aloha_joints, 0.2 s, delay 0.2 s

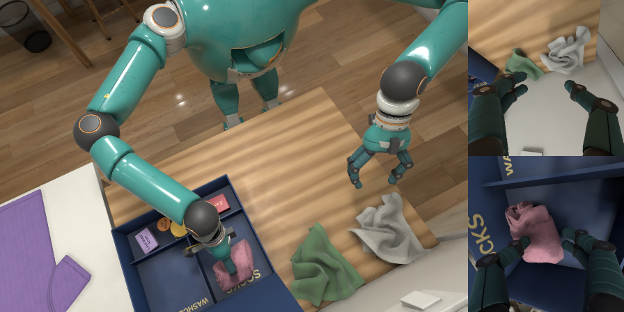R joints 103 71 -80 85 86 -66 -145, 646 -288 48, 28 3 -96, -95 -9 -29, 50, tips 0 -33 145, 12 33 147, -12 33 147. L joints 121 62 -77 100 -98 72 138, 620 97 202, 47 -17 -87, 35 94 1, 59, tips 0 39 146, 12 -38 147, -12 -38 147. Torso joints 385. Base. Camera 719 -217 852, -39 5 -92, 34 94 -9
[2.111, 1.086, -1.338, 1.741, -1.712, 1.251, 2.401, 0.47, 0.000, 0.039, 0.146, 0.012, -0.038, 0.147, -0.012, -0.038, 0.147, 1.800, 1.231, -1.394, 1.481, 1.497, -1.154, -2.533, 0.39, 0.000, -0.033, 0.145, 0.012, 0.033, 0.147, -0.012, 0.033, 0.147, 0.385, 0.000, 0.000, 0.000]

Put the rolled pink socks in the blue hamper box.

[2.169, 0.923, -1.398, 1.605, -1.743, 1.358, 2.277, 0.41, 0.000, 0.034, 0.146, 0.012, -0.034, 0.147, -0.012, -0.033, 0.147, 1.843, 1.229, -1.373, 1.457, 1.537, -1.232, -2.556, 0.39, 0.000, -0.033, 0.146, 0.012, 0.034, 0.147, -0.012, 0.033, 0.147, 0.385, 0.000, 0.000, 0.000]
